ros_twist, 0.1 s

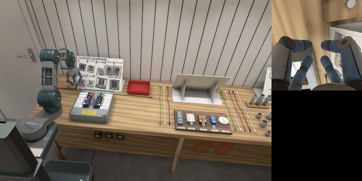R 617 -70 917, 0 -3 -100, 58 -81 2, 33, tips 0 -26 158, 26 0 158, 0 26 158, -26 0 158. Base. Camera -635 -696 1939, 76 6 -65, 9 -100 1

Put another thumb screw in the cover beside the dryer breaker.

twist: {linear: {x: 0.046, y: 0.071, z: -0.004}, angular: {x: -0.03, y: 0.04, z: 1.35}}
gripper: {position: 0.033}
thumb: {thumb_x: 0.000, thumb_y: 0.000, thumb_z: 0.000}
index: {index_x: 0.000, index_y: 0.000, index_z: 0.000}
middle: {middle_x: 0.000, middle_y: 0.000, middle_z: 0.000}
ring: {ring_x: 0.000, ring_y: 0.000, ring_z: 0.000}
cmd_vel: {linear: {x: 0.000, y: 0.000}, angular: {z: 0.00}}
